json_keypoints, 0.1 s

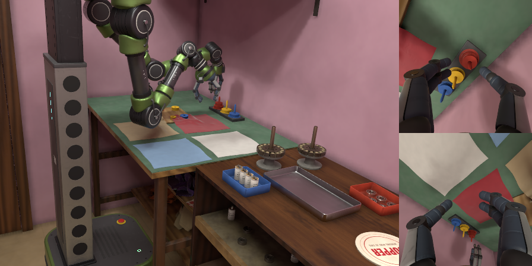R 485 -115 982, 20 2 -98, -77 62 -15, 49, tips 0 -34 145, 12 33 146, -12 33 146. L 738 214 924, 0 0 -100, 86 52 0, 52, tips 0 35 145, 12 -34 146, -12 -34 146. Base. Camera -405 -1582 1445, 47 81 -35, 87 -48 6
{"right": {"points": [460.7, -117.9, 1099.9, 512.0, -136.5, 987.5, 458.6, -93.4, 977.4], "thumb": [0.0, -33.6, 145.0], "index": [11.5, 32.9, 146.5], "middle": [-11.5, 32.9, 146.5]}, "left": {"points": [737.3, 214.3, 1044.1, 768.5, 233.0, 924.2, 706.8, 195.9, 924.1], "thumb": [0.0, 35.0, 144.9], "index": [11.5, -34.2, 146.4], "middle": [-11.5, -34.0, 146.4]}, "base": [0.0, 0.0, 0.000]}

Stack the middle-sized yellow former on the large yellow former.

{"right": {"points": [460.5, -117.7, 1100.0, 511.9, -136.5, 987.7, 458.2, -93.1, 977.5], "thumb": [0.0, -33.8, 145.0], "index": [11.5, 33.4, 146.8], "middle": [-11.5, 33.4, 146.8]}, "left": {"points": [702.2, 226.2, 1038.2, 732.3, 246.5, 918.3, 672.5, 206.1, 918.2], "thumb": [0.0, 35.2, 145.0], "index": [11.5, -34.5, 146.5], "middle": [-11.5, -34.7, 146.5]}, "base": [0.1, 0.0, 0.000]}
